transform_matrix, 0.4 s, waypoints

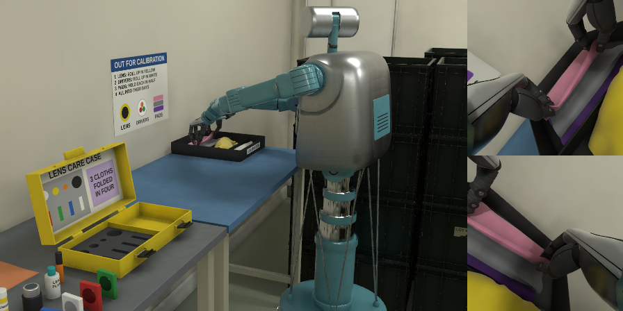R 726 -149 878, 18 2 -98, 98 9 18, 1, tips 14 39 124, 19 55 124, 5 55 125. L 697 21 878, 18 -2 -98, -98 9 -18, 0, tips 15 -37 126, 22 -50 126, 5 -50 126. Base. Camera -778 1947 1462, 53 -81 -26, -83 -55 1
right matrix: -0.090 0.980 0.178 0.726 0.996 0.088 0.017 -0.149 0.001 0.179 -0.984 0.878; gripper: 0.001; thumb: 0.014 0.039 0.124; index: 0.019 0.055 0.124; middle: 0.005 0.055 0.125
left matrix: -0.088 -0.980 0.177 0.697 -0.996 0.086 -0.018 0.021 0.003 -0.178 -0.984 0.878; gripper: 0.000; thumb: 0.015 -0.037 0.126; index: 0.022 -0.050 0.126; middle: 0.005 -0.050 0.126
base: 0.000 0.000 0.000

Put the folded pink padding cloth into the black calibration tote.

right matrix: -0.090 0.984 0.157 0.722 0.996 0.089 0.011 -0.150 -0.003 0.157 -0.988 0.875; gripper: 0.000; thumb: 0.018 0.065 0.112; index: 0.020 0.039 0.118; middle: 0.005 0.047 0.121
left matrix: -0.087 -0.983 0.159 0.692 -0.996 0.086 -0.014 0.020 0.000 -0.159 -0.987 0.875; thumb: 0.019 -0.072 0.110; index: 0.018 -0.029 0.116; middle: 0.005 -0.041 0.120
